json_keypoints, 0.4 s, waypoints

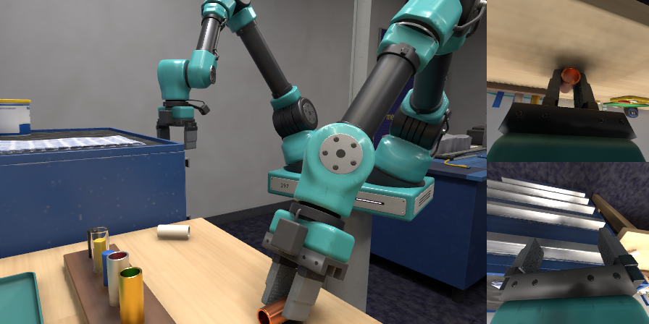R 500 -306 149, 0 0 -100, -8 100 0, 94. L 787 243 20, 46 -9 -88, 20 98 0, 24. Camera 1110 440 257, -76 -63 -17, -64 77 1
{"right": {"points": [500.1, -306.5, 269.5, 504.4, -363.3, 149.5, 495.8, -249.7, 149.5]}, "left": {"points": [732.2, 253.9, 126.5, 791.7, 264.8, 20.5, 782.8, 221.3, 20.3]}}

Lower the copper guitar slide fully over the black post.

{"right": {"points": [500.0, -306.6, 269.5, 504.3, -363.4, 149.5, 495.7, -249.7, 149.5]}, "left": {"points": [736.8, 232.7, 162.9, 796.7, 244.1, 58.1, 786.2, 211.5, 54.2]}}
